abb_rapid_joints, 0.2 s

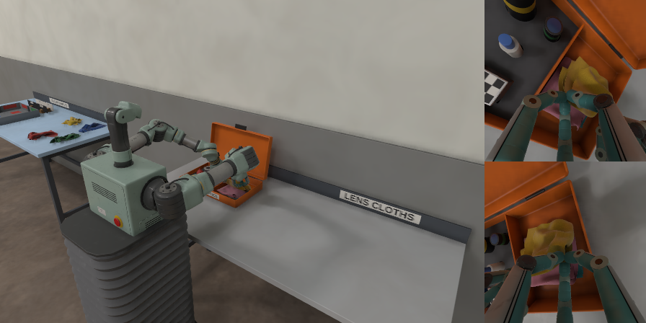R joints 98 12 -121 73 -111 52 15, 685 -39 87, 45 14 -88, -65 -63 -43, 2, tips 0 -10 144, 7 3 143, -9 4 145. L joints 98 15 -120 78 -120 59 35, 675 70 87, 46 -5 -88, 81 -37 45, 0, tips 0 10 145, 5 -3 143, -6 -4 143. Torso joints 368. Base. Camera -557 -964 966, 72 54 -43, 60 -80 1
T_ROB_R: MoveAbsJ [98.2,11.6,-121.1,72.8,-110.8,51.8,14.9], vmax, fine, tool0;
T_ROB_R: g_MoveTo 2.4;
T_ROB_R: Set_thumb [0.0,-10.5,144.4];
T_ROB_R: Set_index [7.1,2.6,143.5];
T_ROB_R: Set_middle [-8.8,3.8,144.8];
T_ROB_L: MoveAbsJ [98.1,14.5,-119.5,77.7,-119.9,59.2,35.2], vmax, fine, tool0;
T_ROB_L: g_MoveTo 0.0;
T_ROB_L: Set_thumb [0.0,10.1,144.7];
T_ROB_L: Set_index [4.6,-2.5,142.9];
T_ROB_L: Set_middle [-5.9,-4.0,143.1];
Set_torso [368.3];
Set_base [0.0,0.0,0.0];

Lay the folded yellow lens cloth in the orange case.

T_ROB_R: MoveAbsJ [97.9,11.7,-121.7,74.7,-111.2,52.6,16.1], vmax, fine, tool0;
T_ROB_R: g_MoveTo 0.0;
T_ROB_R: Set_thumb [0.0,-0.4,138.8];
T_ROB_R: Set_index [-8.1,-4.4,134.1];
T_ROB_R: Set_middle [7.9,-4.4,134.1];
T_ROB_L: MoveAbsJ [97.5,15.2,-119.8,79.9,-120.2,59.6,36.5], vmax, fine, tool0;
T_ROB_L: Set_thumb [0.0,-1.1,138.1];
T_ROB_L: Set_index [-8.3,5.3,133.8];
T_ROB_L: Set_middle [7.2,4.1,134.0];
Set_base [0.0,0.1,0.0];
